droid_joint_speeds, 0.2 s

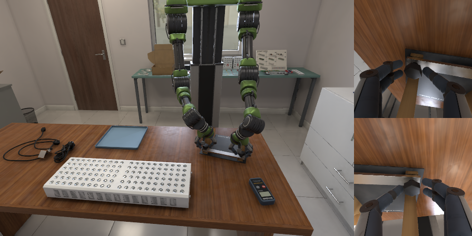R joints -8 15 70 43 -86 113, 499 -70 55, -30 6 -95, -20 -98 1, 39, tips 0 -29 145, 12 27 146, -12 28 147. L joints -10 38 33 27 -94 81, 573 117 53, -23 26 -94, -39 -91 -16, 40, tips 0 29 146, 12 -29 146, -12 -28 147. Torso joints 697. Base. Camera 1424 -205 704, -89 -2 -45, -1 100 -3

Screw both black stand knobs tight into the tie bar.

[-0.28, 0.45, -0.67, -0.44, -0.84, -1.38, 0.69, 0.000, 0.000, 0.000, 0.000, 0.000, 0.000, 0.000, 0.000, 0.000, 0.22, -0.44, 0.77, 0.33, 0.62, 1.58, 0.68, 0.000, 0.000, 0.000, 0.000, 0.000, 0.000, 0.000, 0.000, 0.000, 0.000, 0.000, 0.000, 0.00]
